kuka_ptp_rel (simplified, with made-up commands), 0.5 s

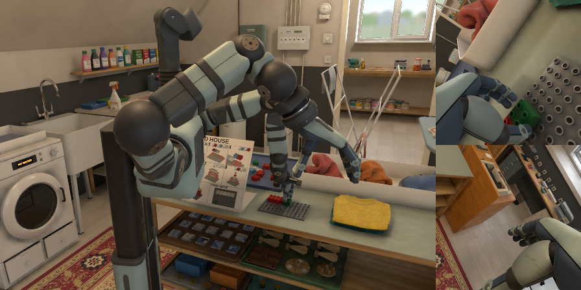R joints 170 59 50 103 84 -20 -53, 436 -357 441, 0 0 -100, 100 0 0, 81, tips 13 -10 103, 18 89 104, 3 90 105, -11 90 102. L joints 115 -8 -7 115 26 10 75, 433 340 35, -1 1 -100, -38 -92 -1, 35, tips 13 -14 104, 20 -61 105, 5 -61 106, -9 -36 47. Torso joints 795. Base. Camera 311 -975 701, -12 94 -31, 99 12 -2

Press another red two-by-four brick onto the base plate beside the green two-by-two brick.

R: PTP_REL {A1 -0.07, A2 -0.06, A3 0.01, A4 -0.03, A5 -0.05, A6 0.00, A7 0.03}
L: PTP_REL {A1 2.35, A2 10.39, A3 -7.40, A4 -7.45, A5 -2.35, A6 -10.22, A7 -3.88}
L: GRIP(44.7)
L: SET_thumb({thumb_x -0.1, thumb_y -0.3, thumb_z 0.0})
L: SET_index({index_x 0.0, index_y -1.7, index_z 0.0})
L: SET_middle({middle_x 0.1, middle_y -2.7, middle_z 0.0})
L: SET_ring({ring_x 0.8, ring_y 1.0, ring_z 6.1})
